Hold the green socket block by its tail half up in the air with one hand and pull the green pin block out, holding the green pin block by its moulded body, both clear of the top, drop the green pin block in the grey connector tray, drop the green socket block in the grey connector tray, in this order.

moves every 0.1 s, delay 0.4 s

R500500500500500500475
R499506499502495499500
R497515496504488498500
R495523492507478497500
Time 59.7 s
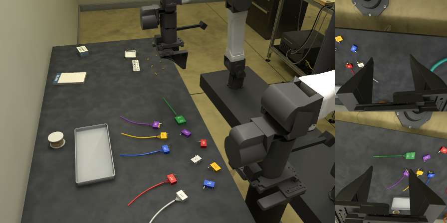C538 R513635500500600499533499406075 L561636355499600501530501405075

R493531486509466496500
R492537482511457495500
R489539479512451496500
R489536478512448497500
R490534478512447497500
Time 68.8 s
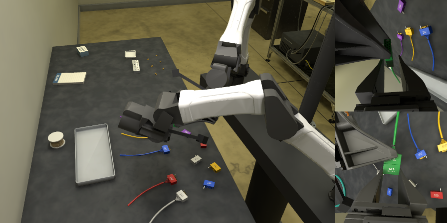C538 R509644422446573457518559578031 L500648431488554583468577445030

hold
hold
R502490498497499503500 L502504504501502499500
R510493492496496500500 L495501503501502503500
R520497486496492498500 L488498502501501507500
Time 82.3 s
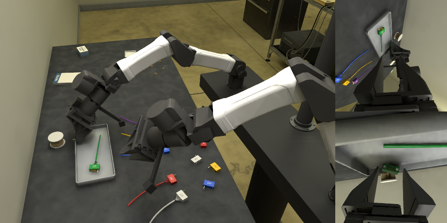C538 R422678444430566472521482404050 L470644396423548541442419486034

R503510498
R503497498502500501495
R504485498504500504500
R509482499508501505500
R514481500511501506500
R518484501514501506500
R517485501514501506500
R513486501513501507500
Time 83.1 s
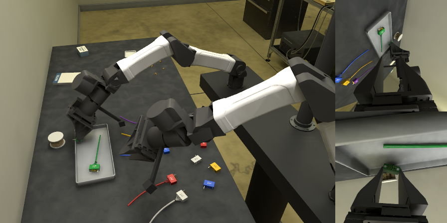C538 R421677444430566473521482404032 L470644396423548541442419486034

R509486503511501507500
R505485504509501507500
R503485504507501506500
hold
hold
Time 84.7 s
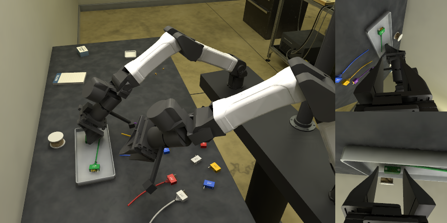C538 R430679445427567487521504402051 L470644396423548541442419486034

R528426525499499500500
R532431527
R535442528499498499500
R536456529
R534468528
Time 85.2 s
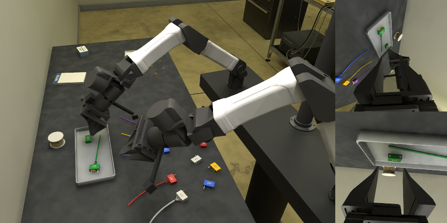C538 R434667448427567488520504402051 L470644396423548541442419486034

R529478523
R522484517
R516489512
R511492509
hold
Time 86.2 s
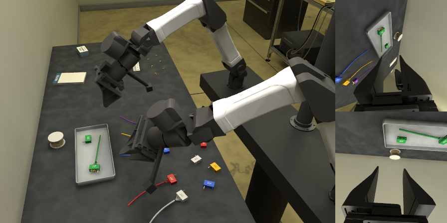C538 R446647458427567486521503402051 L470644396423548541442419486034

hold
hold
hold
hold
hold
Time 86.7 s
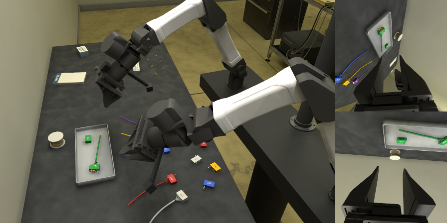C538 R446647458427567486521503402051 L470644396423548541442419486034

hold
hold
hold
hold
hold
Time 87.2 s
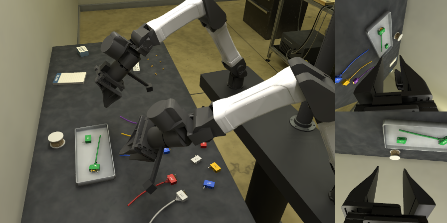C538 R446647458427567486521503402051 L470644396423548541442419486034

done
